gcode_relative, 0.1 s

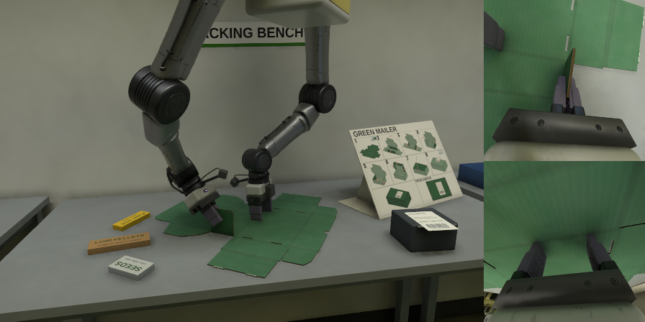R 153 -74 816, -8 0 -100, 2 -100 0, 70. L 220 94 845, -64 -2 -77, -3 100 0, 2. Base. Camera -283 891 1245, 45 -86 -24, -89 -46 -3

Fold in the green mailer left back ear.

T1 G91 G1 X-0.2 Y-0.1 Z9.2 A0.0 B0.0 C0.0 S70.0
T2 G91 G1 X-3.7 Y0.4 Z3.5 A0.2 B-4.1 C0.0 S0.0
